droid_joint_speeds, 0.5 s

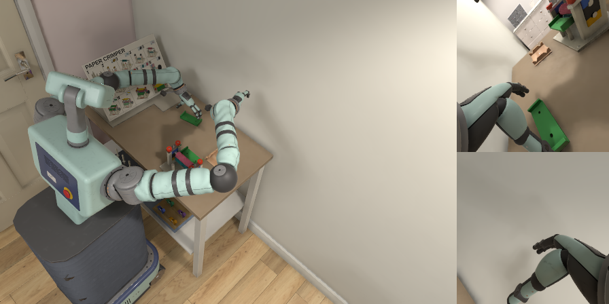R joints 107 81 -84 105 -140 50 -130, 648 -239 313, 47 7 -88, 87 13 48, 81, tips 13 -10 103, 18 89 104, 3 90 105. L joints 87 30 -70 45 134 -72 -38, 647 51 59, -1 0 -100, -18 98 0, 81, tips 13 23 96, 18 -101 97, 3 -103 97. Torso joints 196. Base. Camera -280 -830 1363, 52 35 -78, 64 -76 9

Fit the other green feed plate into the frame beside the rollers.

[0.00, 0.00, 0.00, 0.00, 0.00, 0.00, 0.00, 0.00, 0.000, 0.000, 0.000, 0.000, 0.000, 0.000, 0.000, 0.000, 0.000, -0.01, -0.08, 0.01, -0.11, -0.01, 0.00, -0.05, 0.00, 0.000, -0.001, 0.001, 0.000, -0.001, -0.001, 0.000, 0.002, 0.001, 0.000, 0.000, 0.000, 0.000]
